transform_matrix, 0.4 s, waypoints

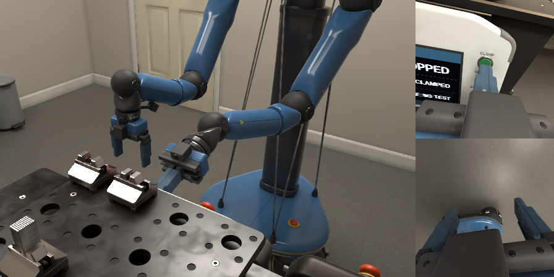R 597 -227 726, 0 0 -100, 0 -100 0, 94. L 805 35 830, 96 0 -28, 0 -100 0, 0. Camera 1257 412 1277, -76 -44 -48, -52 85 3
right matrix: 1.000 0.000 -0.002 0.597 0.000 -1.000 0.000 -0.227 -0.002 0.000 -1.000 0.726; gripper: 0.094
left matrix: 0.279 -0.001 0.960 0.805 -0.003 -1.000 0.000 0.035 0.960 -0.003 -0.279 0.830; gripper: 0.000

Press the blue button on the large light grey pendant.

right matrix: 1.000 0.000 0.000 0.596 0.000 -1.000 0.000 -0.227 0.000 0.000 -1.000 0.727
left matrix: 0.277 -0.001 0.961 0.779 -0.004 -1.000 0.000 0.035 0.961 -0.003 -0.277 0.778
